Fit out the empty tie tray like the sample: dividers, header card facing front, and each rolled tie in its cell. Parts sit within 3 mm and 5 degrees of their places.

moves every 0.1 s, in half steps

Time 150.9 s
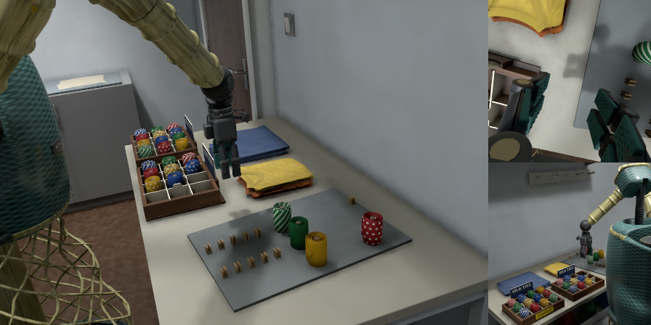C524 R480620510499600500530500405062e430487431

R605510419e517544452
R603512422
R597516428
R581520439498500499500
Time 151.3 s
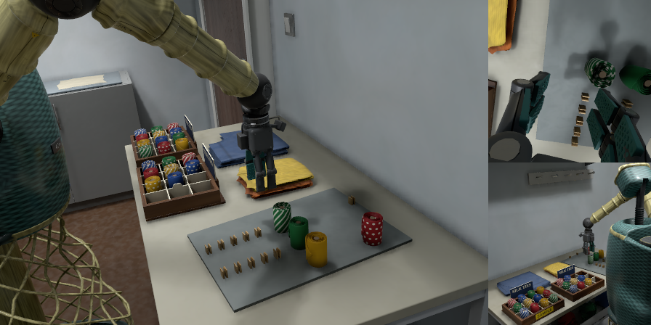C524 R500622495499600500530501405062e434498420

R560522455
R537522473
R519520488
R509514496
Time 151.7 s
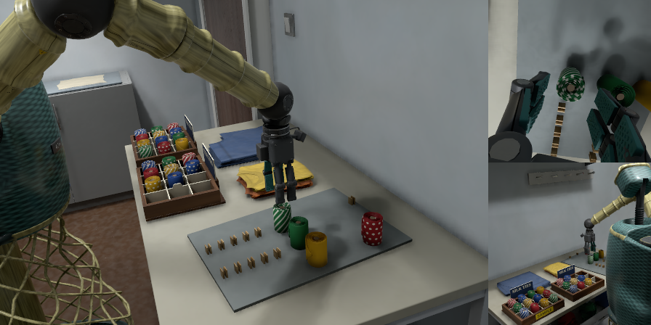C524 R511627486499600500530500405062e438504418

hold
R499502502
hold
hold
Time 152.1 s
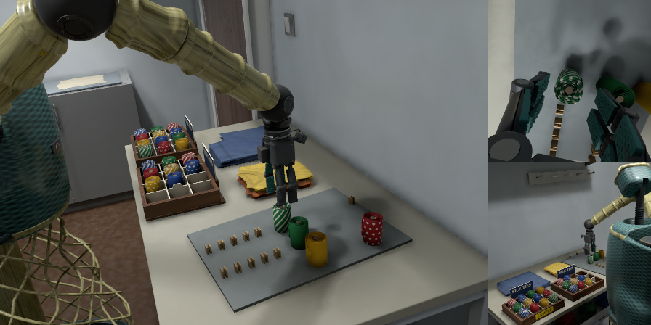C524 R512628486500600500530500405062e438504418

R500500500
R500502500
R499512502
R499524502
R499532502
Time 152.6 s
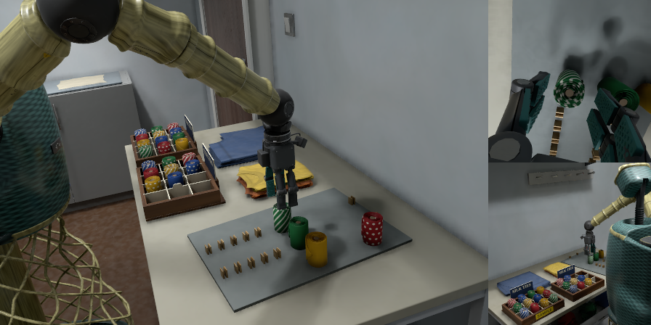C524 R512631486500600500530500405062e439506419

R500534500
R500526500
R499518502
R499510502
